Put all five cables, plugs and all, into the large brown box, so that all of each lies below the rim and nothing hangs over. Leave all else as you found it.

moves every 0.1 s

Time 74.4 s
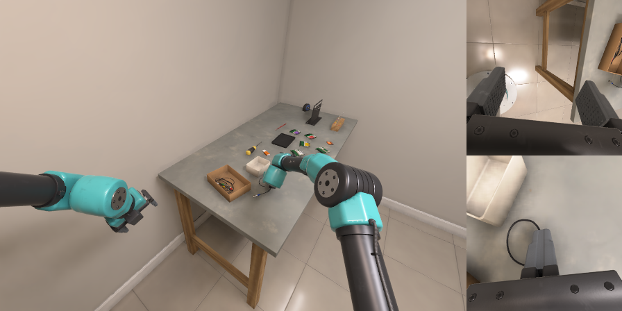C534 R552669445515568572598500480000 L429622349497589546569468565094

R476469481
R469469477498499501500
R466472474498498501500
R466472473
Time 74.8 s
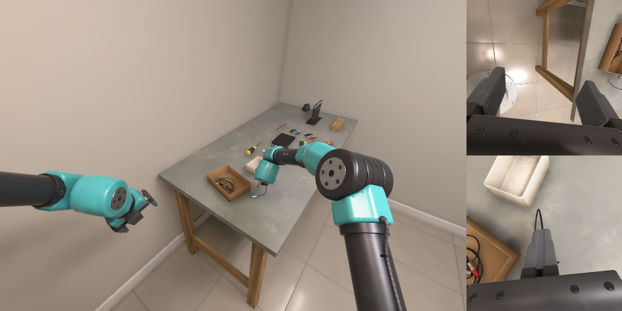C534 R538656434513569571598500482000 L429622349497589546569468565094

R466469474499499500500
R472466478499498500500
R479461484
R487457490500498500500
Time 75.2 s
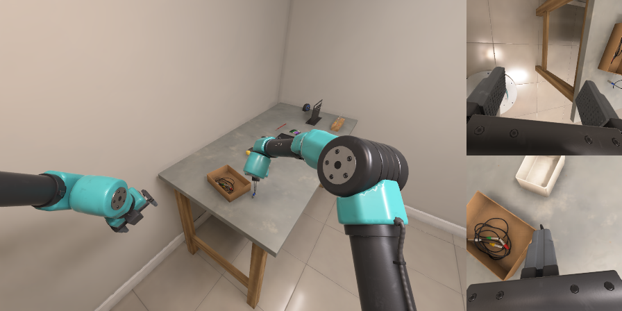C534 R527640426511570571599500484000 L429622349497589546569468565094

R493457496500498500500
R498461499500498500500
R499470500
R500480500501499500500
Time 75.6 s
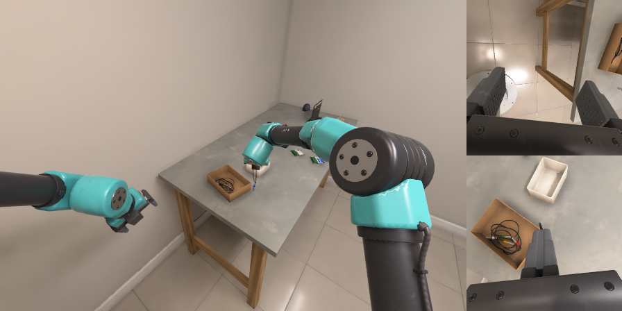C534 R526625425510569571599500486000 L429622349497589546569468565094

R500491500
hold
hold
hold
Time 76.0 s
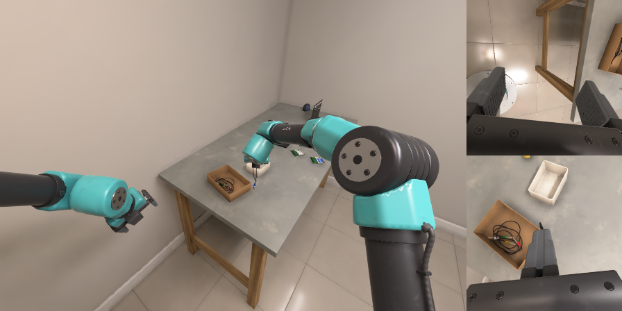C534 R526623425510569572599500487000 L429622349497589546569468565094

hold
hold
hold
hold
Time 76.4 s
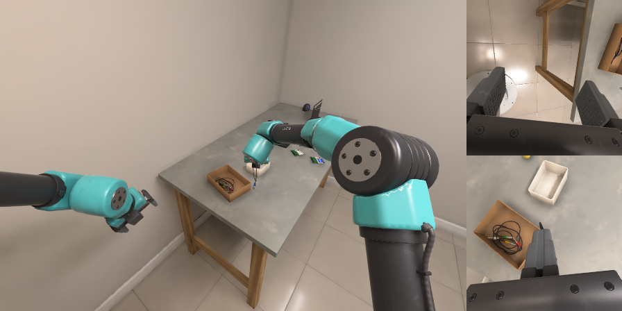C534 R526624425510569572599500487000 L429622349497589546569468565094

hold
hold
R495500504500499500500
R490500508500498500500
R485500512501498500500
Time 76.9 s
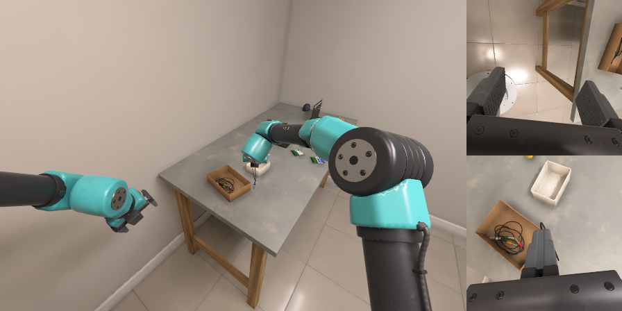C534 R524624427509569572599500488000 L429622349497589546569468565094

R480499516501497500500
R473500521501496499500
R469500525502495499500
R463501529502495500500
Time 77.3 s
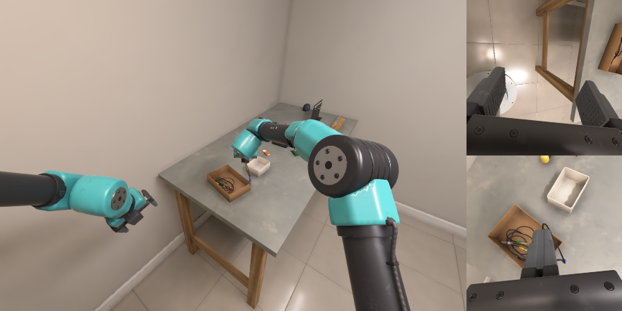C534 R513623436505568573600499494000 L429622349497589546569468565094

R462500531502495500500
R463504530502495500500
R467507527502495500500
R471513523501495500500
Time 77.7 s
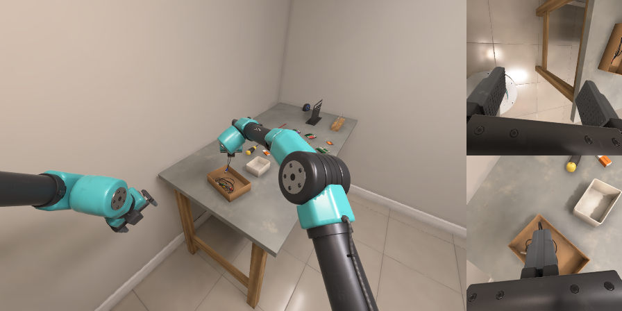C534 R497625448500566575600499501000 L429622349497589546569468565094

R478517518500496500500
R484523513
R490527507499499500500
R496531499497499500500
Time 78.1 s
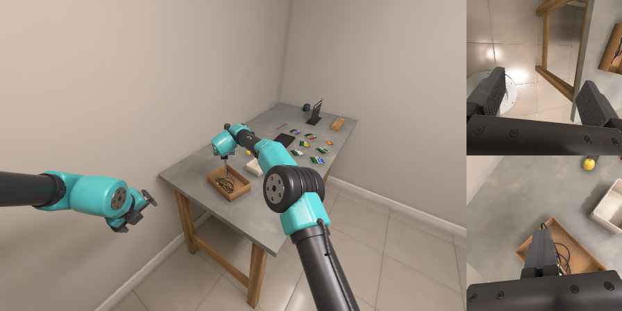C534 R490635454497567574600499505000 L429622349497589546569468565094

R502533492496499500500
R506533488496499500500
R508535486495499500500
R510534485495499500500
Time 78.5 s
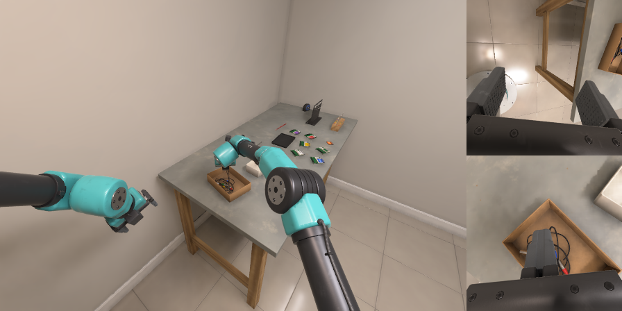C534 R492649449496572570600499507000 L429622349497589546569468565094

R512535485494500500500
R512532486495500500500
R511530489495500500500
R509525493496500500500
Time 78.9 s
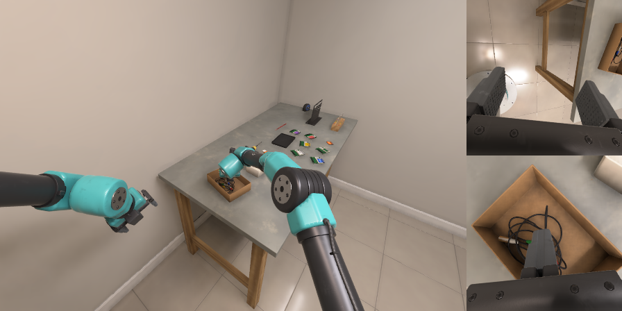C534 R497663444496577564600500507000 L429622349497589546569468565094

R508523495497500500524
R506517497
R504512498499500500500
R502506499
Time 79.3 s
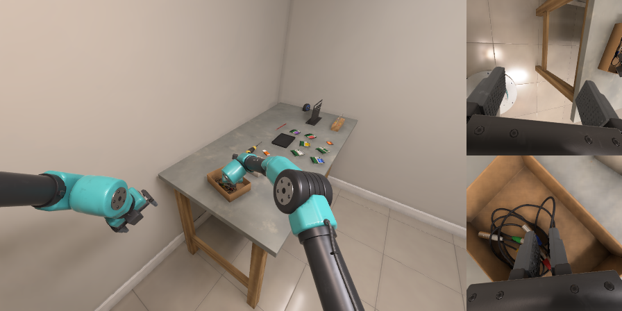C534 R499671442496579562600500507020 L429622349497589546569468565094

hold
hold
hold
hold
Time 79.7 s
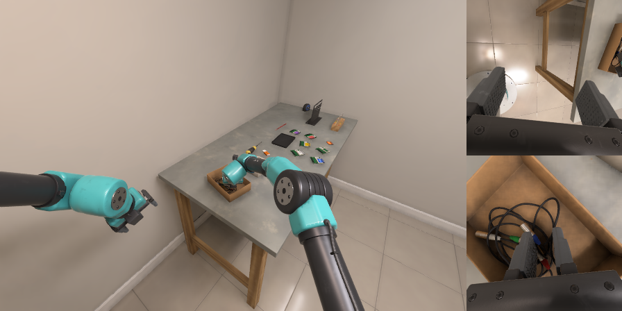C534 R500671442496579562600500507024 L429622349497589546569468565094

hold
R500493500
R500484500501500500500
R500474499502499500500
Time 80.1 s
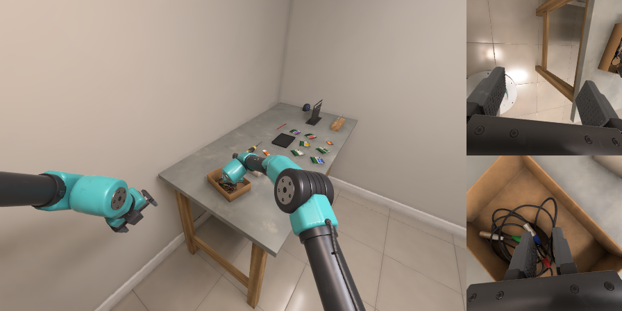C534 R500668442496578562600500507024 L429622349497589546569468565094

R501468498503499500540
R503460497503500501540
R505454495503500501540
R508452492502500500540
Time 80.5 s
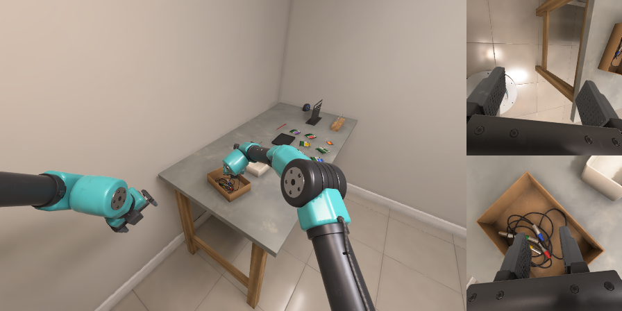C534 R501652441495575566600500507043 L429622349497589546569468565094

R510452490502500500540
R511453489502500500540
R511453489502500500532
R511454489
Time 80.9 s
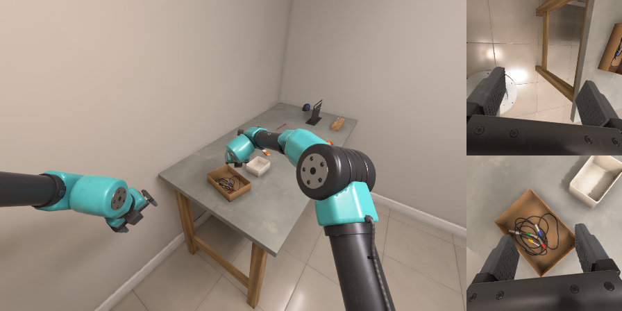C534 R505631436495573568600500508079 L429622349497589546569468565094

R511453489502500500500
R510456489
R509462491501500500500
R507472493501500500500
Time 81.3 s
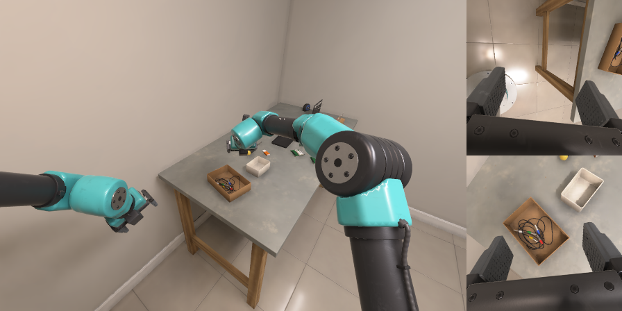C534 R510612432495572570600500507093 L429622349497589546569468565094

R505480495
R502490498
hold
hold
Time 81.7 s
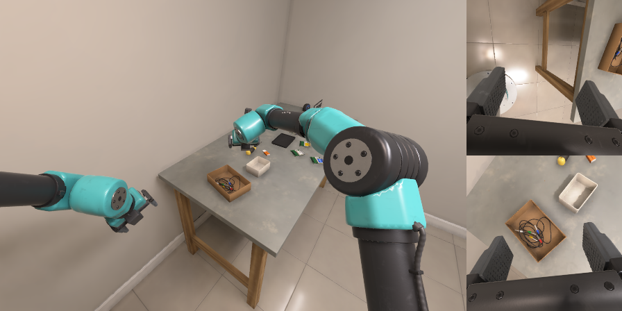C534 R511607430495571570600500507093 L429622349497589546569468565094

hold
hold
hold
hold
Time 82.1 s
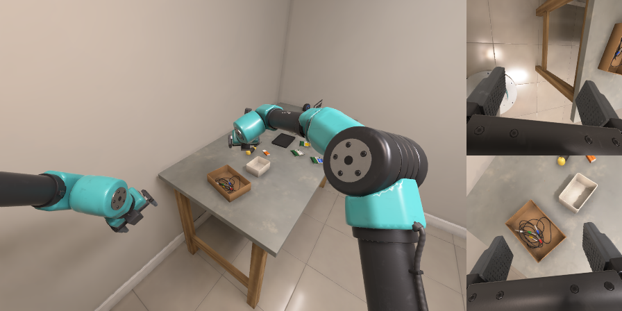C534 R511607431495571570600500507093 L429622349497589546569468565094

hold
hold
hold
hold
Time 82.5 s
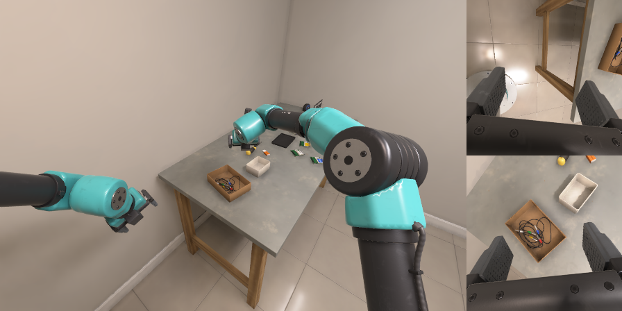C534 R511607431495571570600500507093 L429622349497589546569468565094

done
